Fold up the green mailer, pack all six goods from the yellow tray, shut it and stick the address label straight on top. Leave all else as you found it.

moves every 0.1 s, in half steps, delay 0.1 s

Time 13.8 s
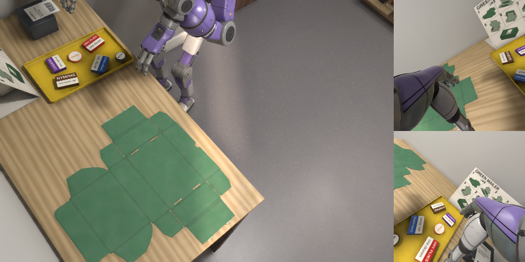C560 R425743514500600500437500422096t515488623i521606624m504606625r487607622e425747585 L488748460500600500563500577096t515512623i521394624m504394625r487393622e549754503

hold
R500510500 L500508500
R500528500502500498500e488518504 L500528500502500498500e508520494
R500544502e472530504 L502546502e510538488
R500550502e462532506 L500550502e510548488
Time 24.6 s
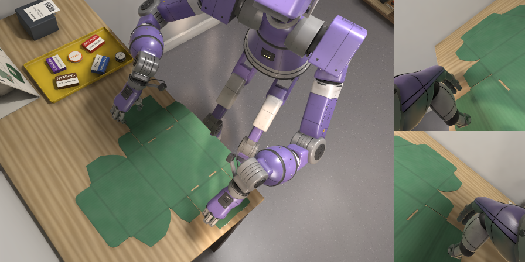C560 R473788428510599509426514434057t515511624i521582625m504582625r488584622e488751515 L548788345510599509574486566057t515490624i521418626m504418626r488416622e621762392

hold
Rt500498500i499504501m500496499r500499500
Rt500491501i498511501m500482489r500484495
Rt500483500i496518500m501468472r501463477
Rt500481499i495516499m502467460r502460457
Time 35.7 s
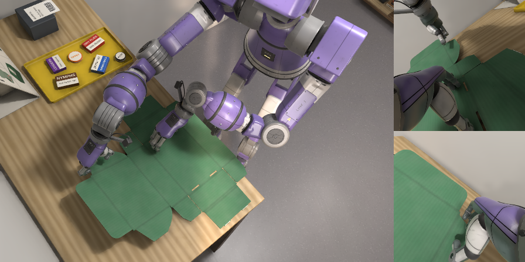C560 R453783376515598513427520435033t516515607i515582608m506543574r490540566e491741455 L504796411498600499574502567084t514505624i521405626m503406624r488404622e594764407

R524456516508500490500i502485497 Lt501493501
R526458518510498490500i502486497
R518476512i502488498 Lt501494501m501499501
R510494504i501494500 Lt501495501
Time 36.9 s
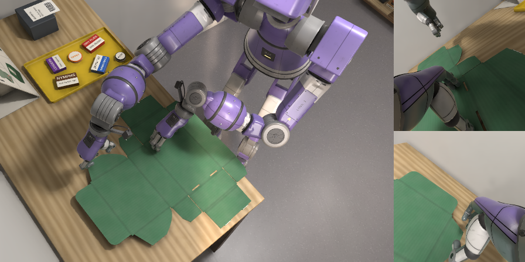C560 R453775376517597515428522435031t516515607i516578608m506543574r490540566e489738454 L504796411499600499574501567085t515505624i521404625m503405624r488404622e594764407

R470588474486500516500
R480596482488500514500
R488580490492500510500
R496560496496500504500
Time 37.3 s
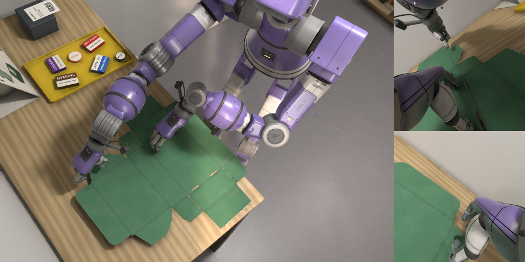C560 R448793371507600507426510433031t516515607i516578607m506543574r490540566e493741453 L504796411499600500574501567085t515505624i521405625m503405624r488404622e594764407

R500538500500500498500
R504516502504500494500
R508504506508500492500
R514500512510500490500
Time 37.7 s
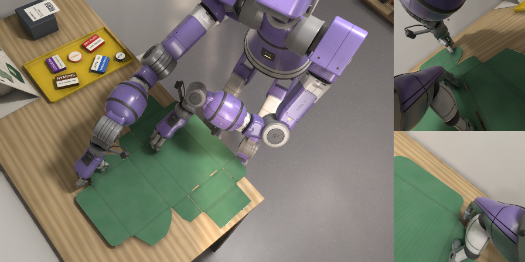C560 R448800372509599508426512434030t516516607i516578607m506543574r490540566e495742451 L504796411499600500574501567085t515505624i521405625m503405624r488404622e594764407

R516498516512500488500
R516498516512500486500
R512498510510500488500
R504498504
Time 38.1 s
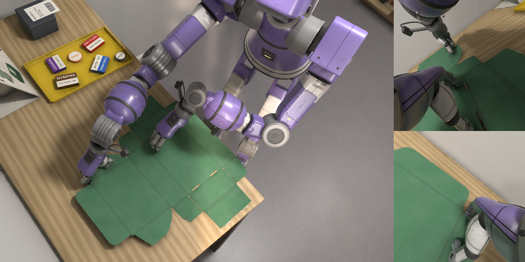C560 R452799375518597516428524435031t516516607i516579607m506544574r490540566e494741451 L504796411499600500574501567085t515505624i521405625m503405624r488404622e594764407

hold
hold
R500504500i500498500
L504510500
L504490500
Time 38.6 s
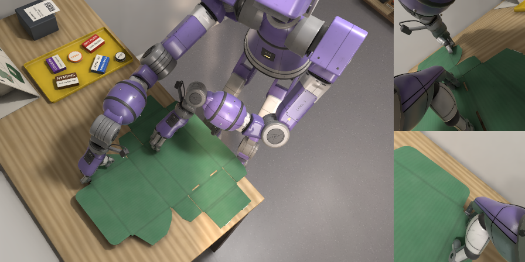C560 R452798376519597517428526435031t516516607i516580608m506544575r490540566e494740450 L504796411499600500574501567085t515505624i521405625m503405624r488404622e594764407

L516476484500502498500t500487501i500507501m500504501r500508500
Ri500498499 L540470454500504500500t501474500i500515501m500509500
L562480436502510500500t502461496i499522500m500512500r500506500
L570490432502518498500t500505499i500499499m500503500r500501500e582490442
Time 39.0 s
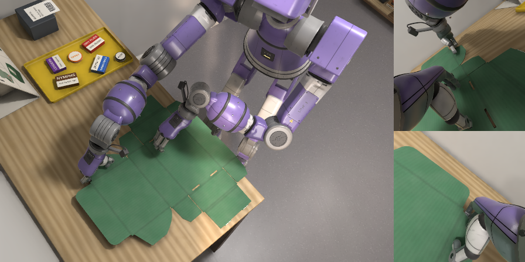C560 R452799376519597517428526435030t516516607i516578608m506543574r490540566e494740450 L508792407499600499575501566066t515491625i521411626m504409625r488410622e598764403

L570498430500524498500t499512500i500497499m500504500r500505500e590482440
L568500432500526500500t499512500i501500499m500507500r500510500
L570500430500526500500t500504499i500502499m500503500r500505500
L570500430502524500500t500501500i500501500
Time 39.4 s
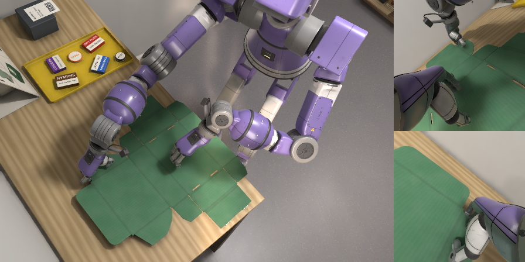C560 R452799375519597517428526435030t516516607i516578607m506543574r490540566e495740450 L524790392500600500585500553057t515488625i521417625m504416625r488415622e617761391

L570500430502524500500
Ri500500499 L570502430500524500500
L570500432500524500500
L572500430500526500500
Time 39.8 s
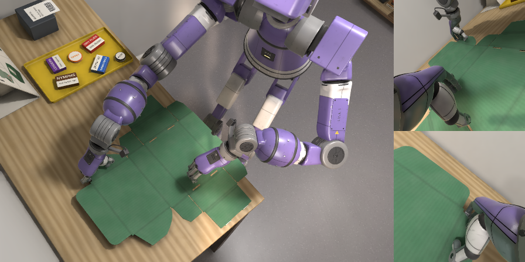C560 R452799375519597517428526435030t516516607i516578607m506543574r490540566e494740450 L539790377500600500593500536057t515489625i521417625m504417625r488417622e637754384

L568502432502524500500
Ri499500500m500501501 L566502432502522500500
L562506436500518500500e544460490
L554514444500512498500
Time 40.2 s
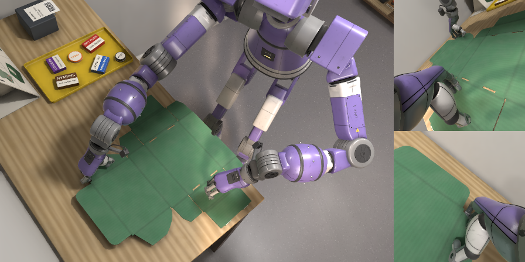C560 R452799376519597517428526435030t516516607i516578607m506543574r490540566e495740450 L555790362499600500598500518057t515489625i521417625m504417625r488417622e651745381

Ri500499500 L538520460
L518524480500502500500
L504528498
L500532502
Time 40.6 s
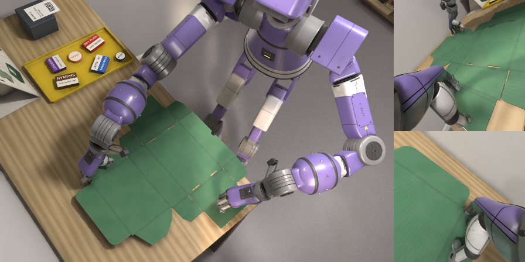C560 R452799375519597517428526435031t516516607i516578608m506544575r490540566e495740450 L563794353500600500599500512057t515489625i521417625m504417625r488417622e656741381

L500530502
Rm501499500 L504532502t500498500i500499500
Lt500497500i500498500
Lt500496500m500499501
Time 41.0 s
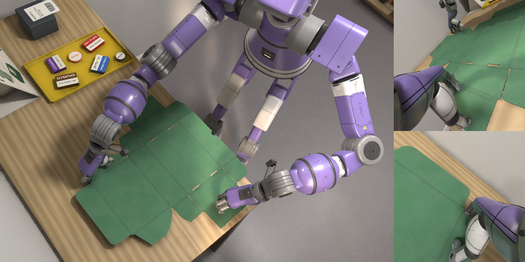C560 R453799376519597517428526435030t516516607i516578608m507544575r490540566e495740450 L563796353499600500599501512059t515492624i521419625m504418625r488417622e655742381

Li500497500
R502492500m500500499 Lt500495500
R506474504 Lm500499501
R510454508 Lt500494500i500497501m499498501
R514436508m499500499 Li500496501
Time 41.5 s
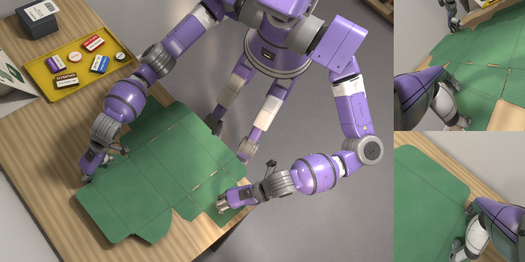C560 R453796376519597517428526435031t516516607i516579608m507544574r490540566e494741452 L563796353499600500599501512059t515492624i521419625m504418625r488417622e655742381

R516426512500494498500t499497504i499502504 Lt500493501
R518422518500484498500 Lt500493501
R520420524502474500500t499495507i499504508 Lt500492501
R522422528502470500500i500503507m500500501e472484530 Li499496500m500499501
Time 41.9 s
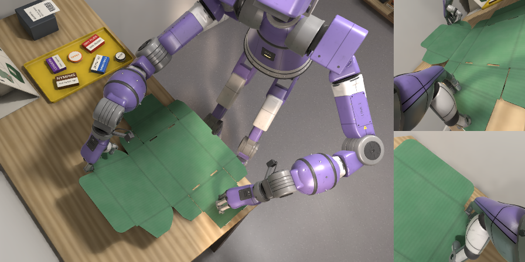C560 R457780380518597517432525431035t515513610i515582611m506544574r490540566e490741457 L563796353499600500599501512059t515491624i521418626m504417625r488417622e656742381

R526424532502466498500t500496506i500504509
R530434538502464498500t500497505i501502507 Lt500492500
R534444542500464498500t500497505i501502507 Li499496500
R538458544500466498500t500496506i502500505
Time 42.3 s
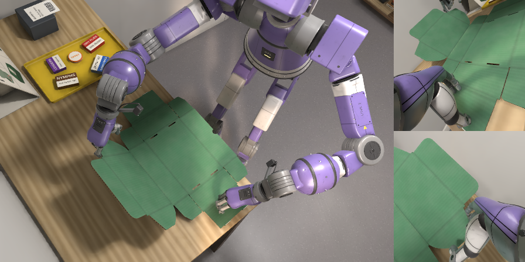C560 R462763388512597522451525417044t515508617i514591621m506544574r490540566e484738464 L563795353499600500599501512059t515491625i521417625m504417625r488417622e655742381

R540466546502468498500i502499504
R544472548502464498500t498497504i502497503
R544480548502464498500t500498502i502496502e478490550 Lt500491499
R546486550502464500500i502495501e470476562 Li500497500
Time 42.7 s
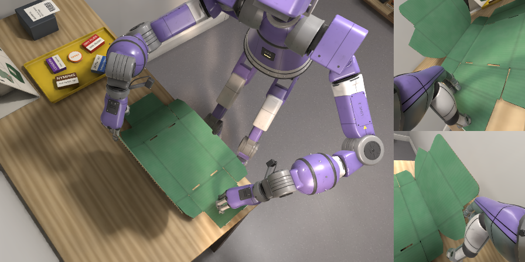C560 R471755399507597524474525407049t515504623i515594627m506544575r490540566e481739473 L563795353499600500599501512059t515491625i521417625m504417625r488417622e655742381

R546492548502464498500e478480554
R544498546504462496500i500496499e488492544 Lt500490500
R538510538504462492500
R534520530506464490500 Li501498500
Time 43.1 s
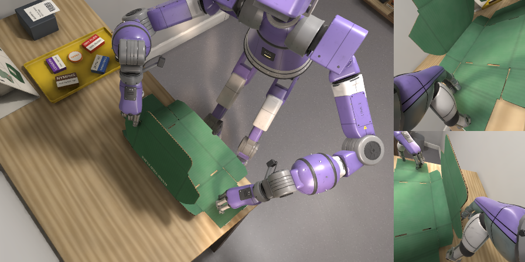C560 R481753411499597526501526403049t515503625i516590627m506544575r490540566e476736485 L563796353499600499599501512059t515491624i521416625m504416625r488417622e656742381

R528530526506464490500i501500499 Lt500489500
R522540518502468490500i501501499 Lm499500502
R518548516500470490500
R514550514500472492500i501503500 Li500499500
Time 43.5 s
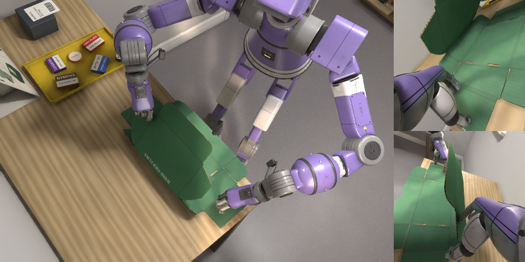C560 R487758417498596528528527408048t515503625i515588626m506544575r490540566e477738490 L563796353499600499599501512059t515490624i521416625m504416625r488417622e656742381

R514550512498474494500i501503500 Lt500488500
R516550514496478494500 Li500502500
R520546518498484496500 Li500502500
R524540522500488498500i500502500 Lt500487500
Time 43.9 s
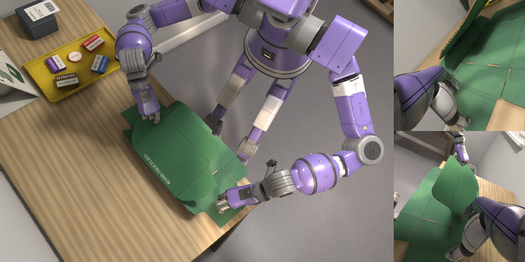C560 R491769421498597525546523415049t515503625i515590625m506544575r490540566e479742496 L563795353499600499599501512060t515491624i521415625m504417625r488417622e656742381

R526538522500492500500
R526540522 Lm499500501
R512518510500502500500 Lt500487499
R490476488500506502500i501499500 L502532502
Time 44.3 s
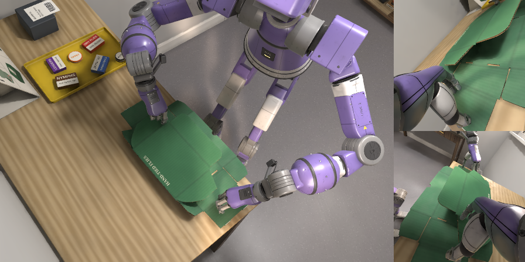C560 R497777426497597524552522417050t515503625i515592625m506544575r490540566e481745503 L563795353499600499599501512059t515490625i521417625m504417625r488417622e656742381

R472444470498512504500 Lt500487499
R464430464500518504500i500499500 Lt500486499
R460430462500520504500
R452432458496522506500
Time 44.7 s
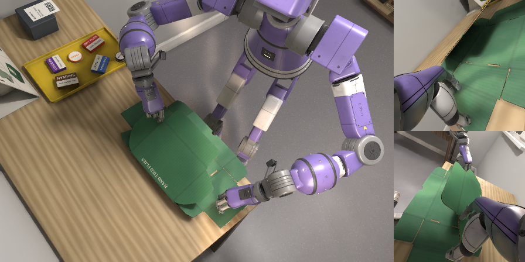C560 R492767422497597523544523413050t515503625i516591625m506544575r490540566e478742498 L563796353499600499599501512059t515491624i521417625m504417625r488417622e655742381

R444440452494522508500i500499500 Li500501500
R438454446496520508500 Lt501485499
R434478442496516506500
R432502440494510502500 Lm499501502
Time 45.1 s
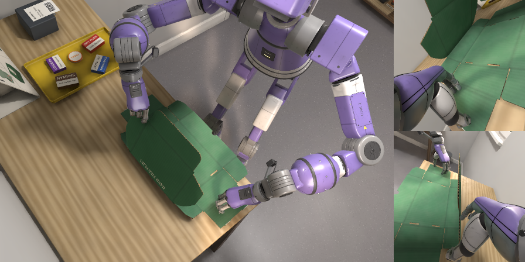C560 R481754413496598521528521406049t515503625i515591625m506544575r490540566e476737488 L563796353499600499599501512059t515491624i521417625m504417625r488417622e655742381

R448514454 Lt501484499
R474512476498502502500 Li499501500
hold
hold
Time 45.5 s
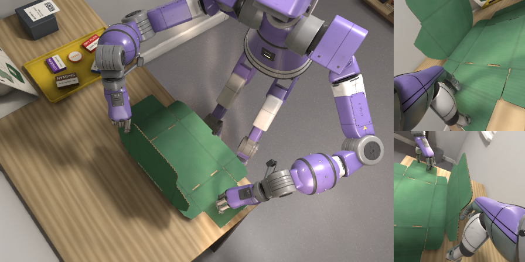C560 R470755404496598519523519405049t515503625i515590625m506544575r490540566e476735481 L563795353499600499599501512057t515490624i521418625m504418625r488417622e655742381

Li500499500m499500501
hold
Ri500501501
Lm499500501
R500504494 Lt501488499
Ri500499500
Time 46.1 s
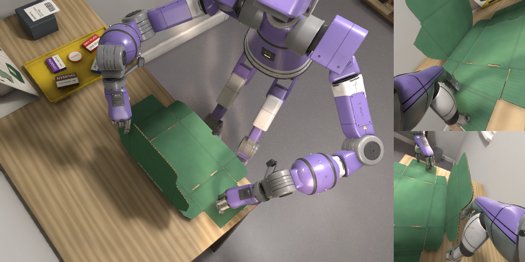C560 R471755404495598518523519405050t515503625i515591626m506544575r490540566e476735482 L563795353499600499599501512055t515487624i520417625m504417625r488417622e655742381

R498502496 Lt501489499i501500500
Lt501490499
R496504496502498498500t500495500i500505500 L504528502t501492499i501499500m499498501r500498500
R484514492502492494500t500490500i500510500 L504508502t501499501i500492500m499492501r500493500
R472524488504486490500t500486499i500514498 L500488508502496498500t501508502i500485500m499484501r500487500
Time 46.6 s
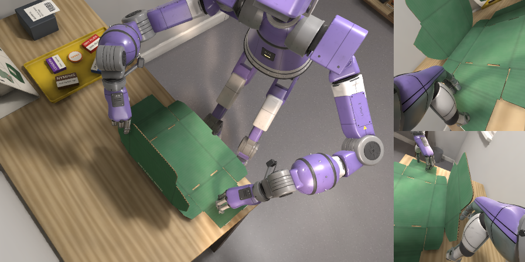C560 R470755403496598519524519405051t515502625i515592626m506544575r490540566e476735481 L563796353499600499599501512054t515486624i521417625m504417625r488416622e656742381

R466528488504482488500t500490498 L482474542502484498500t500521502i500482500m500477500r500484500
R466530492504482488500 L466470580502474496500t500526498m501480498r500484500
R474536494502484488500 L458476596500470496500i500492499m501491499r500489500
R482546492502486490500 L456476594500468496500m501499500
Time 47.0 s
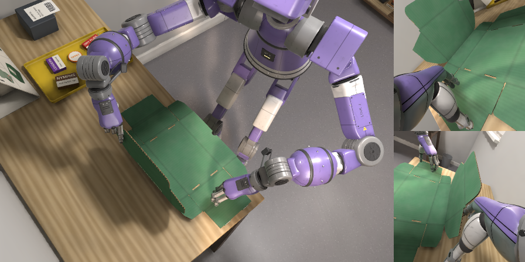C560 R464761401502598522537519409071t515488623i515605624m506544575r490540566e477734475 L559791362501600501597498522091t515502626i521397625m503395626r487399622e655743382

R490558492502488490500 L452482594502470496500t500504499
R494564494502490490500 L448490592502476498500
R496566494502490490500 L444498592502480498500
R498562494500490492500 L444500590500482498500
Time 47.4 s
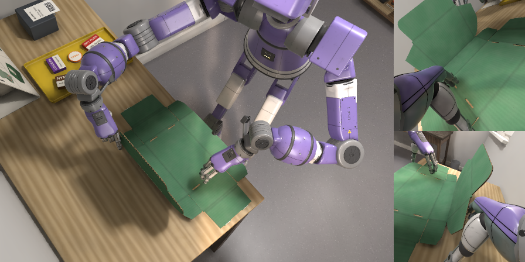C560 R461773400508597524547517413072t515488623i515606624m506544575r490540566e480735470 L549787383503600502590496543096t515512623i521394624m504393625r487393622e643753384

R500558496500492492500 L442502594500482498500e404538530
R500552498500494494500 L440502594502482498500
R502544500500496498500 L440502592502484498500
R504536504 L444504588500484496500
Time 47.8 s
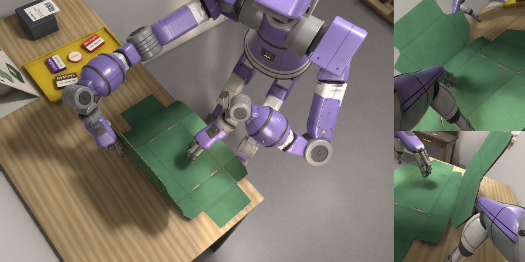C560 R461785399513596525554514417072t515488623i515606624m506544575r490540566e483735464 L536787403504600503583495555096t515512623i521394624m504394626r487393622e623762391

R506534504 L448514578500484498500
R506532504 L454526564500486500500
R504520502 L474528538500492500500
L494524512e496502506
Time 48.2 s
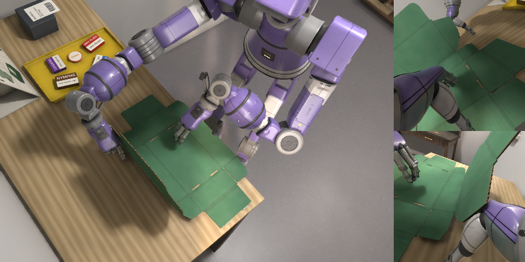C560 R462793400513596525554514417072t515488623i515606624m506544575r490540566e484738464 L524790420505600504576493565096t515512623i521394624m504394626r487393622e605767403

L500522500
L500520498
L500520500
L502522500
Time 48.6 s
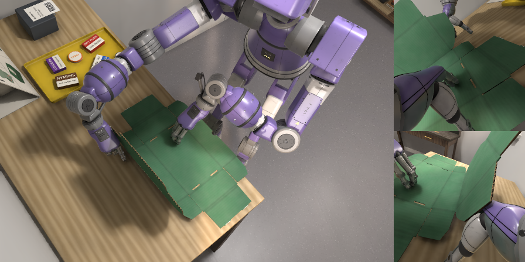C560 R463794400513596525554514417072t515488623i515606624m506544575r490540566e484739464 L523795421505600504575494566096t515512623i521394624m504394625r487393622e605767404

L504522500
hold
L502520500506500494500m500499501
hold
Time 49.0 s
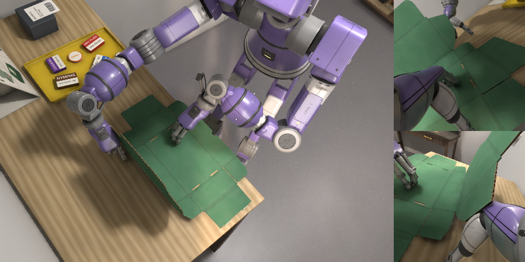C560 R463794400513596525554514417072t515488623i515606624m506544575r490540566e484739464 L523795421502600502575497566096t515512623i521394624m504394624r487393622e606768405

Lm501498502
hold
R498500500
R498498500 Lm501497502
R498500500 Lm501497502
hold
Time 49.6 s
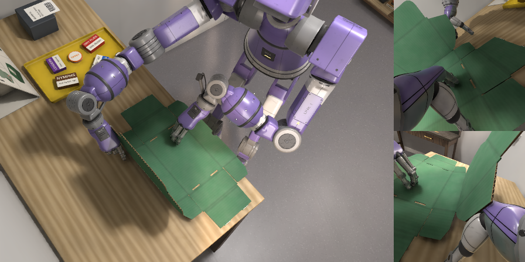C560 R463793400513596525554514417072t515488623i515606624m506544575r490540566e484739464 L523795421502600502575498566096t515512623i521394624m504395625r487393622e606768405

hold
Lm501496502
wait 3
Lm502495501
hold
Lm502495500
hold
Lm502494500
L502520498
Lm502494500
hold
R504502504502500498500
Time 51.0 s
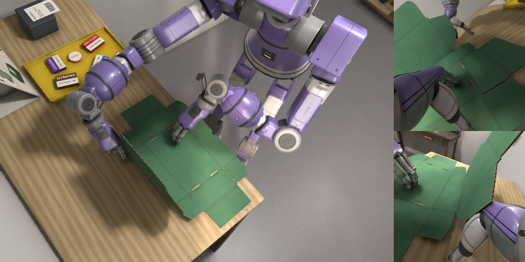C560 R463793400513596525554514417072t515488623i515606624m506544575r490540566e484739464 L523795421502600502575498567096t515512623i521394624m504394626r487393622e606768405

R518502512504500496500
R524498516504500496500
R520488514 Lm501494500
R514478512
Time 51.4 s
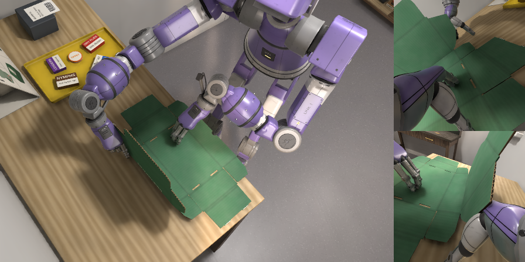C560 R466793403514595526554515417072t515488623i515606624m506544575r490540566e484741468 L523795421502600502575498567096t515512623i521394624m504394625r487393622e606768405

R516476512500498500500
R518476514498498502500i503500500 Lm501493500
R520476516498498502500i504500501
R522480520498498502500i505500501
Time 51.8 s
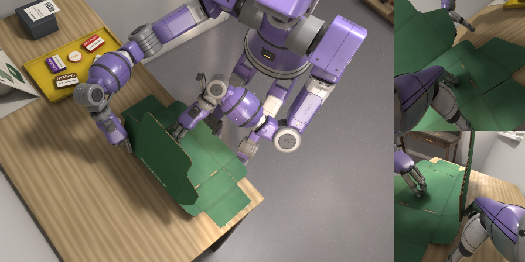C560 R469787405513596525554515417072t515488623i512606623m506544575r490540566e482743474 L523795421502600502575497567096t515512623i521394624m504394625r487393622e606768405

R526482522498498502500i506499501
R530484524498498502500
R530490526498496504500i507498501e496504544
R524496522498496504500i506499501 Lm501492500
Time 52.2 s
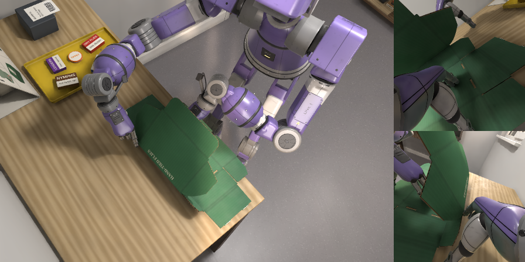C560 R474782409511597522553514416072t515488623i513606623m506544575r490540566e482745483 L523795421502600502575497566096t515512623i521394624m504394625r487393622e606768405

R514500512
hold
Ri502502499
hold
